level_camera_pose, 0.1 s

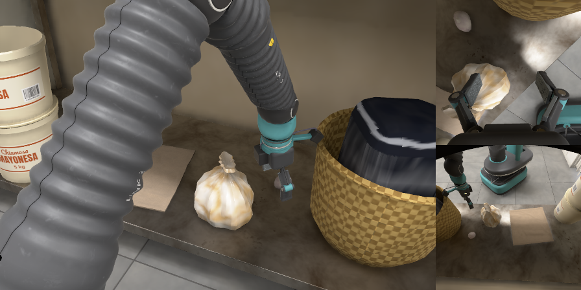R 164 553 654, 15 98 15, 31 9 -95, 91. Camera 870, 3 57 82, 100 -5 0
R541638414515598515531509405091

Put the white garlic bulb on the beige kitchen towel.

R547640425514598511525507403086
